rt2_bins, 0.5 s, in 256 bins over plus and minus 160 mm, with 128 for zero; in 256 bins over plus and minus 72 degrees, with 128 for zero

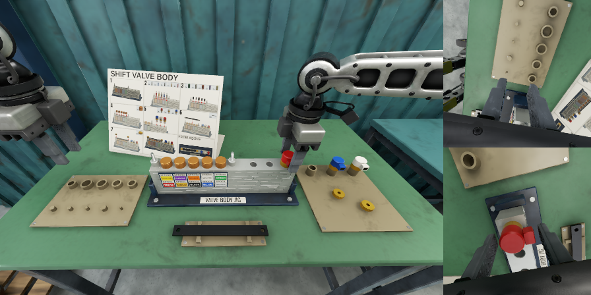R 418 -226 137, 0 0 -100, -99 13 0, 58. L 437 275 201, 1 0 -100, 99 -12 1, 30. Base. Head -8 40. Camera 124 -11 441, 76 -10 -64, -13 -99 0

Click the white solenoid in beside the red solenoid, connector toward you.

0 128 128 139 128 128 128 122 128 128 128 128 128 128 184 128 128 128 128 128
